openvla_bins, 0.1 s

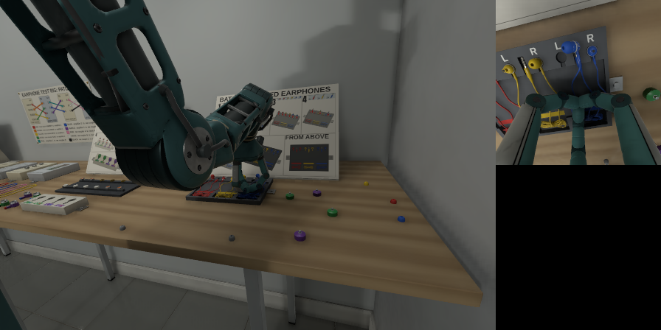R 2 70 604, 10 95 30, 50 21 -84, 0, tips 0 -6 139, 7 4 140, -7 4 139. Base. Camera 255, -10 -95 -30

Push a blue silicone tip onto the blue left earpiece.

128 128 128 128 128 128 0 128 129 127 127 128 126 128 128 126 128 128 128
